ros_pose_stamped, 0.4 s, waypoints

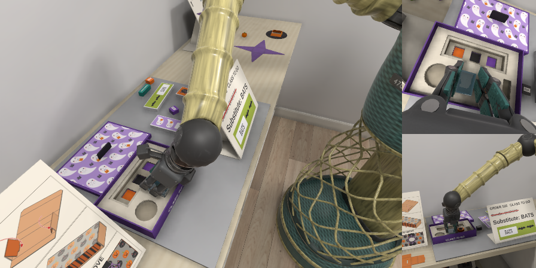R 846 104 65, 47 -26 -84, -49 -87 0, 35. Base. Camera 760 438 561, -7 -70 -71, -99 12 -2
pose: {position: {x: 0.8457, y: 0.1042, z: 0.0646}, orientation: {x: 0.928, y: -0.245, z: 0.270, w: 0.069}}
gripper: {position: 0.0347}
base: {forward: 0.0000, left: 0.0000, turn_left: 0.000}

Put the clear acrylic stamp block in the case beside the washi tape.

pose: {position: {x: 0.8459, y: 0.1040, z: 0.0624}, orientation: {x: 0.929, y: -0.245, z: 0.270, w: 0.069}}
gripper: {position: 0.0497}
base: {forward: 0.0003, left: 0.0000, turn_left: 0.000}
